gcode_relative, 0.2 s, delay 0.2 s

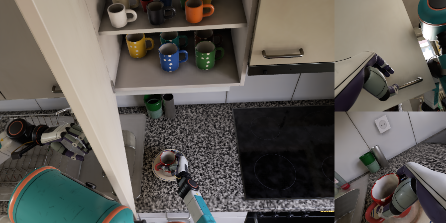R 549 -127 69, 50 76 -42, 84 -54 1, 74, tips 15 1 123, 21 93 122, 4 88 123, -13 88 119, -28 86 105. L 275 80 601, -41 -76 -50, -14 60 -79, 29, tips 15 -26 122, 21 -69 123, 4 -70 123, -13 -69 119, -28 -72 108. Camera -185 -243 1362, 62 8 -78, 2 -100 -8

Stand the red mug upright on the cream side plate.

T1 G91 G1 X0.0 Y0.1 Z-0.4 A0.0 B0.0 C0.0 S79.2
T1 M100 (thumb) 0.2 -5.6 -0.7
T1 M100 (index) 0.0 5.0 -1.0
T1 M100 (middle) -0.1 5.0 0.1
T1 M100 (ring) 0.0 3.7 0.0
T1 M100 (little) -0.1 4.7 -2.2
T2 G91 G1 X0.0 Y0.0 Z0.0 A0.0 B0.0 C0.0 S28.7
